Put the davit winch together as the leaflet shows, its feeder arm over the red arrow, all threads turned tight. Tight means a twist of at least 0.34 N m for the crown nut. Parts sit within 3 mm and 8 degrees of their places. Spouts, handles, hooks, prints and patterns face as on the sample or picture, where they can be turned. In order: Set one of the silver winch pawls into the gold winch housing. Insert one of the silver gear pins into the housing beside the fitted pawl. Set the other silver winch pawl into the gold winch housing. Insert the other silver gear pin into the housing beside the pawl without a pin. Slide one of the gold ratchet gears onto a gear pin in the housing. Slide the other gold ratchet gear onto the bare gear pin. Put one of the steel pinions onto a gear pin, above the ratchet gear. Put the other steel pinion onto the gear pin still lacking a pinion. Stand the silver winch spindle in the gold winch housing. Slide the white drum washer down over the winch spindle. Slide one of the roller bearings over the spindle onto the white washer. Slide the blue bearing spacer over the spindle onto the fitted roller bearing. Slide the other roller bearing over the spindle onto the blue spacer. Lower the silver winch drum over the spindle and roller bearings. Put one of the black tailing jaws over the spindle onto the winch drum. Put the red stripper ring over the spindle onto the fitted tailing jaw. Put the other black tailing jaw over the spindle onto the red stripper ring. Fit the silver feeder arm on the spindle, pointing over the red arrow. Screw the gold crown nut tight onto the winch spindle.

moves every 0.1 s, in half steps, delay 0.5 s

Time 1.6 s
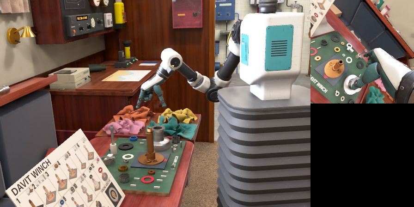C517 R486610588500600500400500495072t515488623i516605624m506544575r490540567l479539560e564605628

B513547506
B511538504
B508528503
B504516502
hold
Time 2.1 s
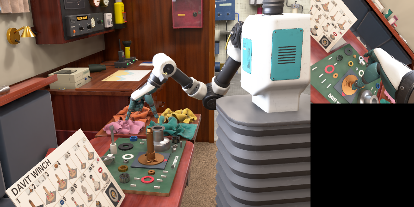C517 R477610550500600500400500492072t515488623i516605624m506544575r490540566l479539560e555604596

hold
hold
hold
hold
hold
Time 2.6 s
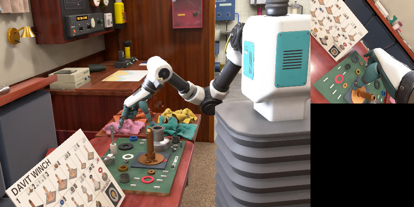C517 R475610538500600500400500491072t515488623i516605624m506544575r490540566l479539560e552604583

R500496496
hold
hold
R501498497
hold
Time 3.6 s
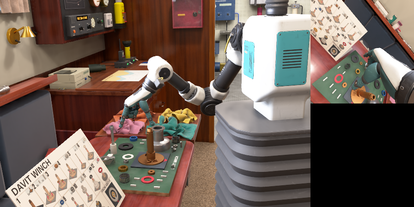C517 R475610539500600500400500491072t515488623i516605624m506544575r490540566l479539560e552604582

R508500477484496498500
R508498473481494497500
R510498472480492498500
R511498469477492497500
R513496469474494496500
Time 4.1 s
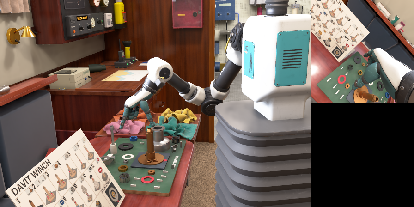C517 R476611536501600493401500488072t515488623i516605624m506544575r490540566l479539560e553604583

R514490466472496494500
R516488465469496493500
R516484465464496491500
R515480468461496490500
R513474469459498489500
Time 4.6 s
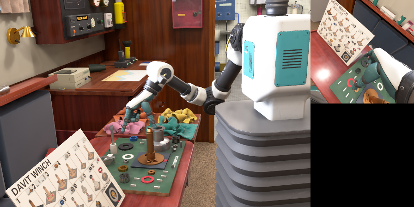C517 R478611528505597475402501483072t515488623i516605624m506544575r490540566l479539560e555604585

R512470471457502490500
R510464476453504487500
R506460482453506485500
R502456488449508482500
R496450495447512481500
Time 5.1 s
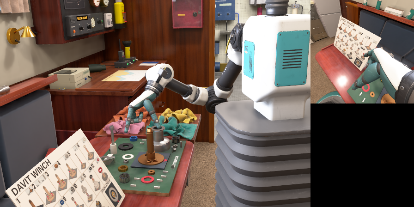C517 R482606519513584447402502479072t515488623i516605624m506544575r490540566l479539560e558603587

R490448506444514480500
R481446517443518478500
R473448529444522474500
R466450542441524473500
R459454556440528471500
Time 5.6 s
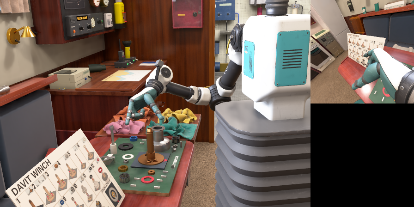C517 R483595515518552417402507484072t515488623i516605624m506544575r490540566l479539560e563602591

R449462571439532469500
R444472584440534466500
R439484597440536465500
R438498611441540462500
R437514624440542460500
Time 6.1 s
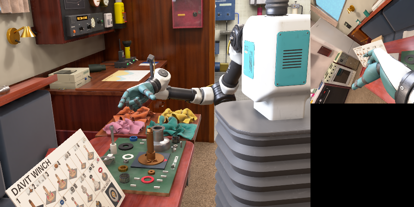C517 R475581523505502400403523495072t515488623i516605624m506544575r490540566l479539560e568600595

R441532635441546457500
R447548643442548455500
R457566650442550455500
R468584656444552454500
R483600657446552453500
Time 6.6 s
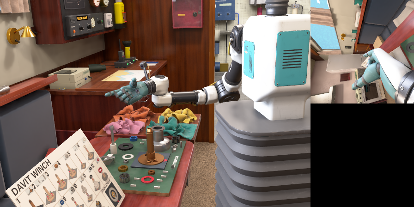C517 R457577554463454419418556506072t515488623i516605624m506544575r490540566l479539560e573597599

R498614657447554451500
R517624649449556450500
R534630644449556452500
R549630633449554452500
R559622621451554455500
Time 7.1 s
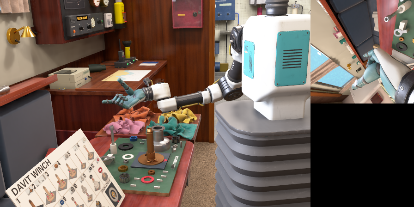C517 R448595591422449464445584502072t515488623i516605624m506544575r490540566l479539560e578594603

R564606601451550460500
R561586583451548466500
R553570571449546471500
R545552555450544478500
R537540543451542481500
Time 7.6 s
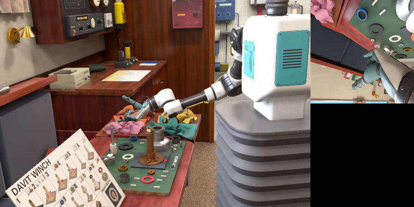C517 R457631631404488527481595476072t515488623i516605624m506544575r490540566l479539560e582590606

R530530531452540483500
R527524523453538485500
R525518513453536487500
R525516507454536489500
R523512499456534488500
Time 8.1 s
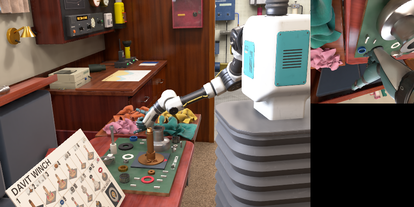C517 R470649649422526558484580443072t515488623i516606624m506544575r490540566l479539560e580585610

R521508493457532490500
R517504489459528489500
R514500488459528491500
R512494482459526491500
R511492480462524492500
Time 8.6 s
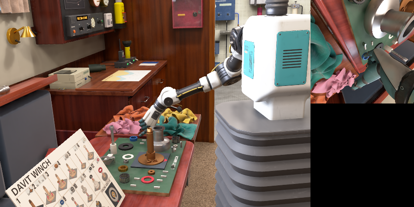C517 R477655652444555562472558423072t515488623i516605624m506544575r490540566l479539560e576580614

R508488477465522493500
R506486478467520494500
R503484477469518493500
R503484477472516494500
R502482478472514494500
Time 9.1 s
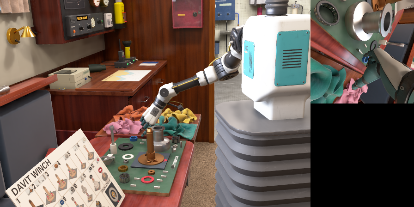C517 R481656648462578549456532416072t515488623i516605624m506544575r490540566l479539560e574574617

R502482478474512496500
R498480479477510497500
R499482483481510497500
R500484485484508498500
R500484485486508497500
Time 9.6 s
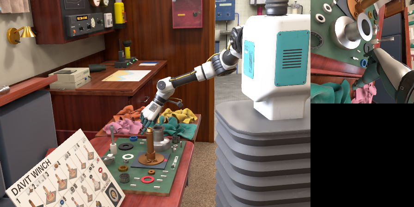C517 R482654642473591532444512418072t515488623i516605624m506544575r490540566l479539560e572571618

R499486487487506499500
R500488489490504498500
R499490492493502499500
R500490494496502500500
hold
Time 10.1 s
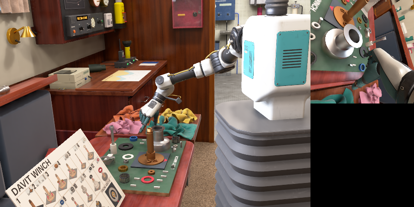C517 R482651638477596518438500422072t515488623i516605624m506544575r490540566l479539560e571568619

hold
hold
hold
hold
R502494495
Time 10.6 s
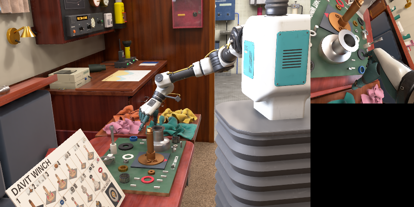C517 R482649637478597513436496423072t515488623i516605624m506544575r490540566l479539560e570567620

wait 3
R500502496500498500500t500505501i500495501
R502510495501496502500t500512501i500489501
R503518497504490505500t500513501i500487501
R504522498506486508500t500513500i500487500
R504528498505484511500t500512500i500487500
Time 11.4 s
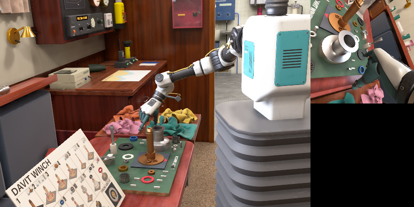C517 R482649636478597513436496423072t515488623i516605624m506544575r490540566l479539560e570567620

R504528498505484511500t500513500i500487500
R503526497t500513500i500487500
R501518497503494503500t500511500i500488500
R501508497t500510500i500488500
Rt500508500i500489500
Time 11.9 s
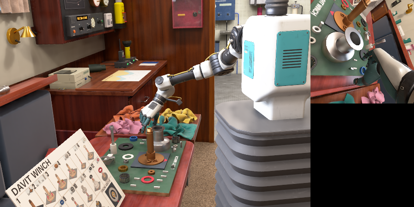C517 R482655636471595513444494417042t515507624i516585625m506544575r490540566l479539560e569572617

Rt500509500i499496500
Rt500509500i499496500
Rt500503499i500495499m500500499l500500499
Rt500499500i500499500m500499500
Rt500508498i501492498m500500499r500500499
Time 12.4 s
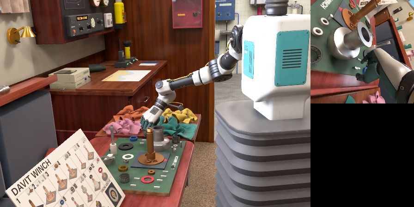C517 R482659636468594513448495415019t515522624i516568625m506544575r490540566l479539560e568577615

Rt500499500i500501500m500500501
Rt501506499i501494499m500500499
Rt500497501i499503501m500500501
Rt501507499i501494499m500500499
Rt499498501i499503501m500500501
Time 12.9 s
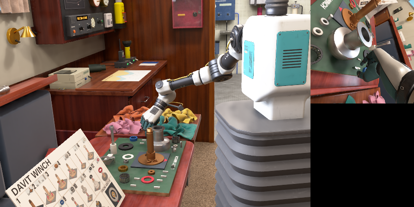C517 R482659636468594513448495415006t515531624i516561624m506543574r490540566l479539559e568577615

Rt499499501
R500500496t499497501
R500504496
R500514496
R498522496
R500524496
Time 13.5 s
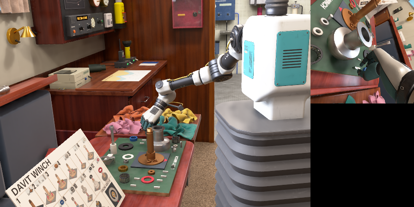C517 R482659636468594513448495415004t515533624i516560625m506543574r490540566l479539559e568577615

R500516496500500500500
R501508497
R501500497
hold
hold
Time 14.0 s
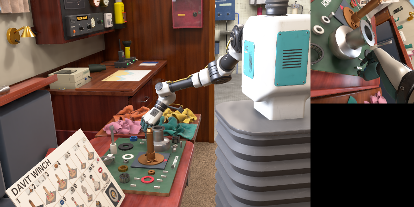C517 R482663636468594513448494415007t515531625i515562625m506543575r490540566l479539559e565581612

Rt500503500i500498500
Rt500506500i500495500
Rt500506500
Rt500505500i501495500
Rt500505500i501495500
Rt500505500i501495500
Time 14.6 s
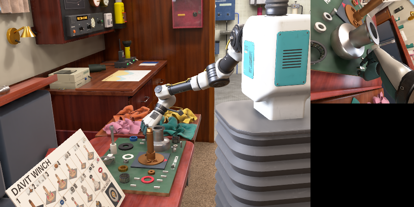C517 R482665636468594513448494415006t515531625i515562625m506543575r490540566l479539559e564582611

Rt500501499i500498499
Rt501504498i501495498m500500498r500500499l500500499
Rm500500497r500500497l500500498
Rt501506499i501495499m500500497l500500497
Rt500506499m500500497r500500497
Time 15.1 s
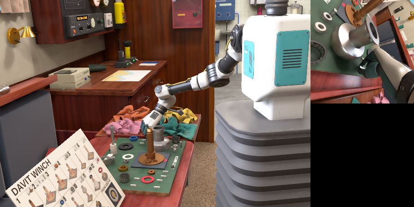C517 R482665636468594513448494415000t515538625i516556626m506543575r490540566l479539559e564582611

hold
Ri500494498m500500497r500501498l500501499
hold
R501494497
R501486497
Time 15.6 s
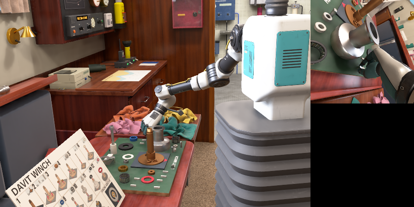C517 R482665636468594513448494415000t515539625i517555626m506544571r490540562l478539556e564582611

R498480496500502500500
R494482496500506500500
R486488493500512500500
R480494489500518500500
R474492485500526500500
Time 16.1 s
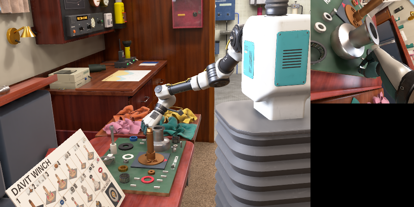C517 R482664636468594513448494415000t515539625i516555626m506544569r490541561l478540555e565581611

R473488481500534500500
R473484481500538500500
R474484480501538502500
R477482481501540502500
R479484481500540500500
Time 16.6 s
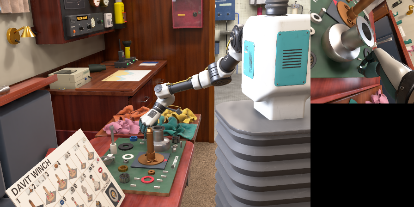C517 R477662634471594518435494424000t515539625i516555626m506544569r490541561l478540555e567581612

R480482482500540500500
R480482484501540502500
R482482484501540502500
R482484484501540502500
R483484485500540500500
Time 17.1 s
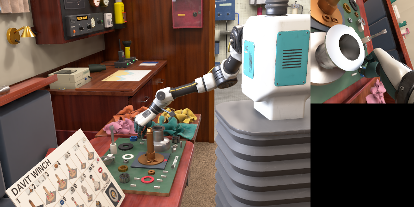C517 R472659631477594525416494446000t515539625i516555626m506544569r490541561l478540555e573585610

R483484485502540499500
R485484485502540499500
R485484485503540501500
R485484485501540502500
R487484484500540500500
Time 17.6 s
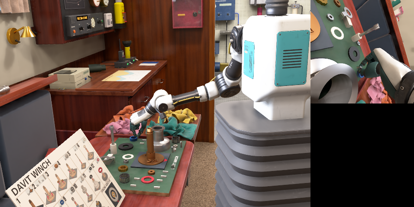C517 R468656627487594531403494478000t515539625i516555626m506544569r490541561l478540555e574593603

R487484484500540500500
R486486482502540499500
R488488481502540499500
R490488480502540499500
R490488480500540500500
